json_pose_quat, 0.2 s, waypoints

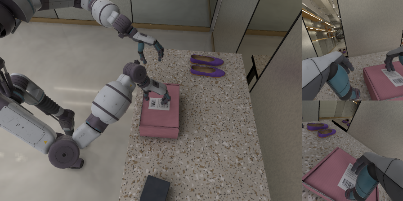R 736 11 151, -9 0 -100, 100 2 -9, 65, tips 21 15 153, 30 101 154, 6 98 154. L 697 239 218, 27 -40 -87, -96 -13 -24, 66, tips 21 -15 153, 30 -101 155, 6 -101 154. Base. Camera 774 -646 1107, -5 56 -83, 100 9 0
{"right": {"position": [0.736, 0.011, 0.151], "rotation": [0.031, -0.699, -0.714, 0.032], "gripper": 0.065, "thumb": [0.021, 0.015, 0.153], "index": [0.030, 0.101, 0.154], "middle": [0.006, 0.098, 0.154]}, "left": {"position": [0.697, 0.239, 0.218], "rotation": [0.056, 0.711, -0.657, 0.244], "gripper": 0.066, "thumb": [0.021, -0.015, 0.153], "index": [0.030, -0.101, 0.155], "middle": [0.006, -0.101, 0.154]}, "base": [0.000, 0.000, 0.000]}

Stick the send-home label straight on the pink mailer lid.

{"right": {"position": [0.754, 0.012, 0.155], "rotation": [0.036, -0.699, -0.713, 0.042], "gripper": 0.061, "thumb": [0.021, 0.017, 0.153], "index": [0.030, 0.099, 0.155], "middle": [0.006, 0.099, 0.154]}, "left": {"position": [0.698, 0.239, 0.217], "index": [0.030, -0.103, 0.155], "middle": [0.006, -0.100, 0.154]}}
